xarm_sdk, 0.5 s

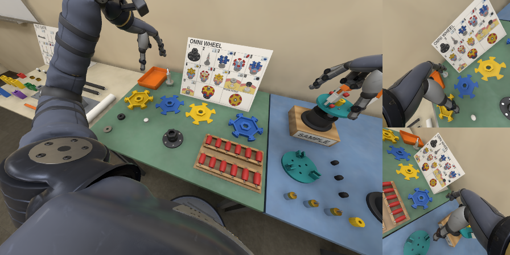R 521 -174 1103, 0 0 -100, 77 64 0, 96, tips 15 -12 123, 24 105 124, 6 106 125, -10 40 68, -21 38 62. L 470 385 1096, 0 0 -100, -100 0 0, 96, tips 15 12 123, 24 -105 124, 6 -106 125, -10 -40 66, -21 -39 60. Base. Camera 114 35 1333, 51 28 -81, 47 -88 0
right.set_servo_cartesian([521.1, -174.2, 1103.1, 179.8, -0.2, 130.0])
right.set_gripper_position(850)
right.move_thumb(15.1, -12.3, 123.0)
right.move_index(23.9, 105.4, 124.3)
right.move_middle(5.9, 106.2, 125.3)
right.move_ring(-10.1, 40.1, 67.5)
right.move_little(-21.2, 38.4, 62.4)
left.set_servo_cartesian([470.1, 385.0, 1096.5, 180.0, 0.0, -90.0])
left.set_gripper_position(850)
left.move_thumb(15.1, 12.3, 123.0)
left.move_index(23.9, -105.4, 124.4)
left.move_middle(5.9, -106.2, 125.3)
left.move_ring(-10.1, -40.1, 66.3)
left.move_little(-21.1, -39.0, 60.1)
base.move(0.0, 0.0, 0.0)

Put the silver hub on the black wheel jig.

right.set_servo_cartesian([520.8, -174.4, 1102.9, 179.8, -0.2, 130.0])
right.move_thumb(14.9, -11.9, 123.1)
right.move_index(23.5, 105.6, 124.3)
right.move_middle(5.5, 106.3, 125.3)
right.move_ring(-10.3, 40.5, 66.1)
right.move_little(-20.8, 38.5, 60.4)
left.set_servo_cartesian([532.1, 418.6, 1079.8, 179.8, -0.1, -87.2])
left.set_gripper_position(691)
left.move_thumb(15.1, -0.5, 124.2)
left.move_index(23.9, -90.1, 125.2)
left.move_middle(5.9, -93.4, 125.3)
left.move_ring(-10.5, -40.0, 66.4)
left.move_little(-20.7, -39.0, 59.9)
